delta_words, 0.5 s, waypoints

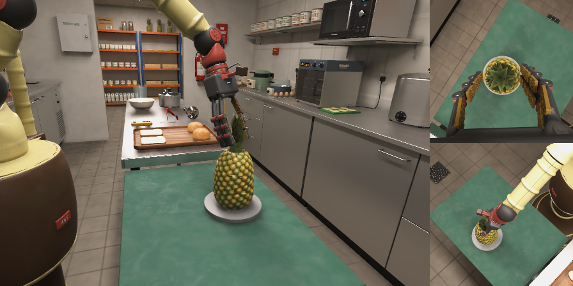R 66 219 692, 31 92 -24, -62 0 -78, 80. Camera 1299, 1 33 94, 100 -2 0

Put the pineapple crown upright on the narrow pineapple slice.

R left 24 up 76 away 19 tipaway 0 close 1
